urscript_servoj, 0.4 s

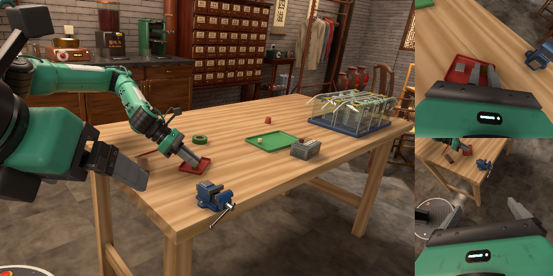R joints 76 41 -42 86 -74 89 -46, 658 -194 278, 12 73 -67, 99 -2 15, 110. L joints 66 73 -81 123 23 -58 -104, 617 372 33, 81 8 -58, 10 -99 0, 19. Torso joints 503. Camera 850 -445 448, -22 90 -37, 96 26 6
servoj([1.3268, 0.7163, -0.7319, 1.5085, -1.3003, 1.5619, -0.8086]) # right
rq_move(0) # right
servoj([1.1494, 1.2655, -1.4104, 2.1455, 0.4028, -1.0207, -1.8095]) # left
rq_move(211) # left
set_torso([0.503])

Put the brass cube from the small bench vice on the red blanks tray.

servoj([1.1524, 1.2666, -1.4094, 2.1469, 0.4135, -1.0237, -1.8164]) # left
rq_move(176) # left
